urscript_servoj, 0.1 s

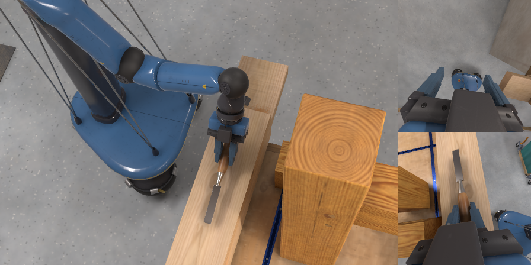R joints 6 27 87 -35 -106 71, 581 -393 183, 1 -56 -83, -100 -1 0, 27. L joints 0 47 71 1 -114 4, 681 216 252, 6 -1 -100, 7 -100 1, 94. Torso joints 819. Camera 845 -907 1637, -22 35 -91, 95 30 -11
servoj([0.1076, 0.4669, 1.5173, -0.6108, -1.8489, 1.2411]) # right
rq_move(182) # right
servoj([0.0045, 0.8145, 1.2381, 0.0123, -1.9934, 0.0693]) # left
rq_move(0) # left
set_torso([0.819])

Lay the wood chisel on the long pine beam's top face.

servoj([0.1424, 0.4771, 1.4510, -0.6139, -1.7976, 1.2699]) # right
rq_move(217) # right
servoj([0.0060, 0.8135, 1.2403, 0.0129, -1.9946, 0.0681]) # left
